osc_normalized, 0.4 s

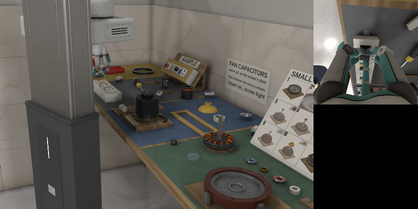R 393 417 94, 0 0 -100, 30 -95 0, 30, tips 0 -19 146, 17 -6 146, 19 26 146, -10 15 147, -26 -8 146. Base. Camera -742 -1060 544, 69 64 -32, 68 -73 2

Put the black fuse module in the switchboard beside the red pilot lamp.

[-0.004, 0.002, -0.013, 0.000, 0.000, 0.000, 0.80, 0.000, 0.000, 0.000, 0.000, 0.000, 0.000, 0.000, 0.000, 0.000, 0.000, 0.000, 0.000, 0.000, 0.000, 0.000, 0.000, 0.000, 0.000]
